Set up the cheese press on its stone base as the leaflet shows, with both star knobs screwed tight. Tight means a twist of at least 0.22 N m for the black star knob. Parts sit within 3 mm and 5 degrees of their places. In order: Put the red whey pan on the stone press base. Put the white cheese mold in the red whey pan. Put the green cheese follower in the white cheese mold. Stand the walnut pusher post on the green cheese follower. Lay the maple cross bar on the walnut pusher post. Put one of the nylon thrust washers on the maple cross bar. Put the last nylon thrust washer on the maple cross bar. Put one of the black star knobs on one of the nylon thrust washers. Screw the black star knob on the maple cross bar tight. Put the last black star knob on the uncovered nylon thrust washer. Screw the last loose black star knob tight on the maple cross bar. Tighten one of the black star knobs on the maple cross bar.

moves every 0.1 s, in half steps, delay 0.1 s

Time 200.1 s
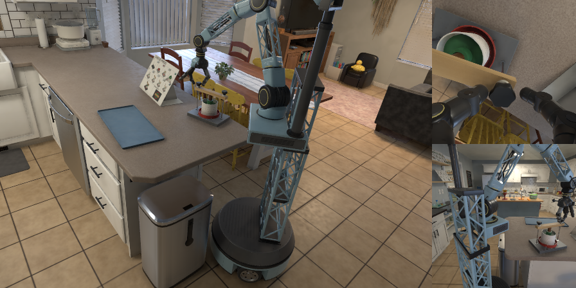C532 R488672723500600500404500526046t500464676i530622660m500534678r470620661e567535674

R499500498500408500500
R502500499500408500500r500504496
R500500500500408500500
R500500500500408500500
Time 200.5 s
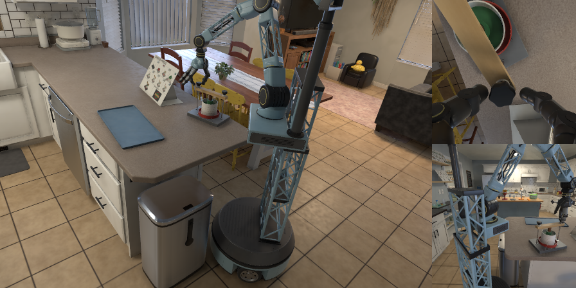C532 R488672723500600500414500449046t500464676i530622660m500534678r470621660e572537679

R502500499499408498500e528516536
R502502499499408498500
R500500500500410500500
R500500500500410500500r500505496
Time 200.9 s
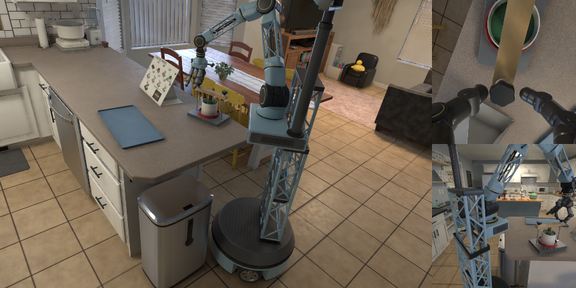C532 R488672723500600500468500405046t500464676i530622660m500534678r470621660e578540686

R500500500502408499500e529524540
R500502500500412500500r500503497
R502502499500428500500
R500500500500448500500
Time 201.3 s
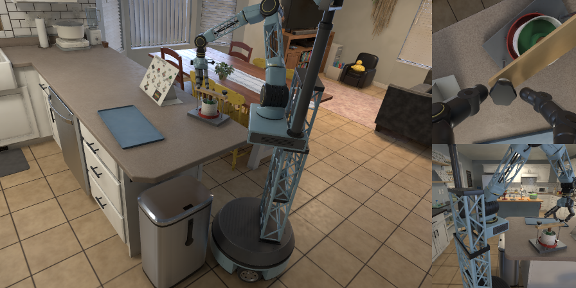C532 R488672723500600500534500406046t500464676i530622659m500534678r470625657e584545695

R499498498500474500500
R500500500
R500500500500500500500
hold
hold
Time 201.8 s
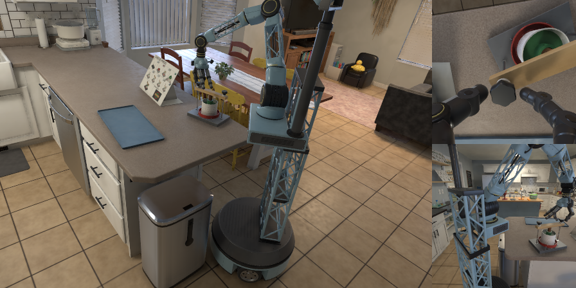C532 R488672723500600500550500414046t500464676i530622659m500534678r470625656e586547698

hold
hold
R499502498
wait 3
R500500500500502500500t500502500i500503497m500498500
